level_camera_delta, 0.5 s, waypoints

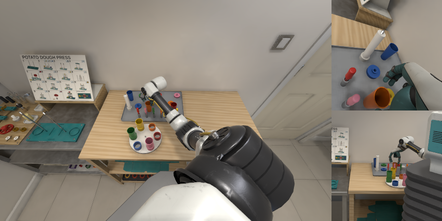R -125 615 596, 0 100 0, -73 0 69, 56, tips 15 11 124, 24 82 125, 6 82 125, -10 40 66, -22 39 60. Base. Head -44 50. Camera 710, 0 76 64, 100 0 0

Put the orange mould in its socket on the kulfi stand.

R501518500500500500483t500508500i500490500m500490500r500500500l500500500 B500500500
